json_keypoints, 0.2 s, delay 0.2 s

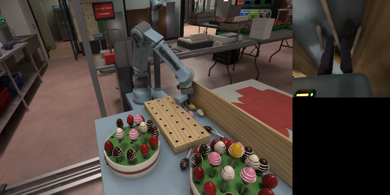R 454 167 20, 7 14 -99, -21 97 12, 14. Base. Camera 1153 -314 556, -83 26 -50, 34 94 -7
{"arm": {"points": [445.1, 149.9, 138.0, 457.2, 150.5, 17.4, 450.1, 183.5, 21.6]}, "base": [0.0, 0.0, 0.000]}

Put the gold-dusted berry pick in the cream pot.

{"arm": {"points": [445.7, 148.3, 136.4, 458.1, 148.9, 15.9, 450.9, 181.9, 20.1]}, "base": [0.0, -0.1, 0.000]}
